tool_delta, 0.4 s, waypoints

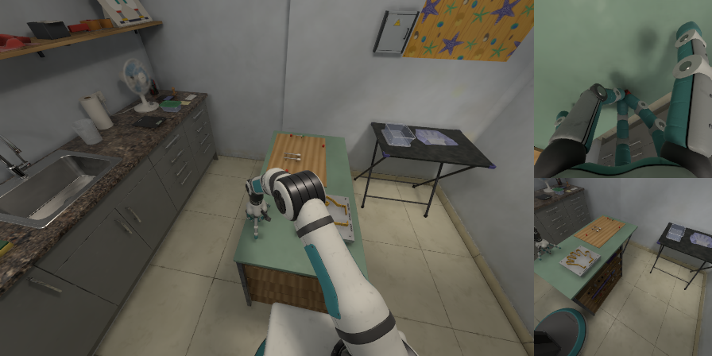R -50 864 579, -1 100 0, -95 -1 31, 3, tips 0 -9 145, 101 -33 139, 7 7 145, -6 7 145, -100 -32 140. Base. Head 11 44. Camera 1713, 0 70 72, 100 0 0

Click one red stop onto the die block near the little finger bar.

R500492504500500500507t500497502i512496490m500503502r499504502l486495488 B500500500
